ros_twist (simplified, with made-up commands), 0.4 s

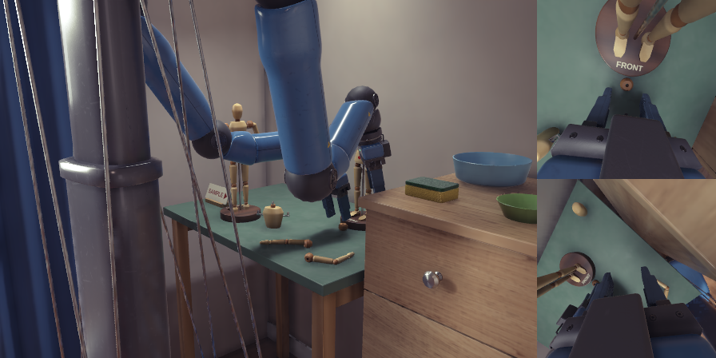R 525 -171 166, 21 -11 -97, -79 -60 -11, 51. L 591 -20 52, 20 -13 -97, -24 -97 8, 51. Base. Camera -583 -714 474, 76 61 -23, 63 -78 -2

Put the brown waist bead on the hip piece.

right_twist: {linear: {x: -0.003, y: -0.001, z: -0.002}, angular: {x: -0.01, y: 0.01, z: 0.02}}
right_gripper: {position: 0.051}
left_twist: {linear: {x: 0.021, y: -0.008, z: -0.013}, angular: {x: 0.13, y: -0.10, z: -0.13}}
left_gripper: {position: 0.051}
cmd_vel: {linear: {x: 0.000, y: 0.000}, angular: {z: 0.000}}
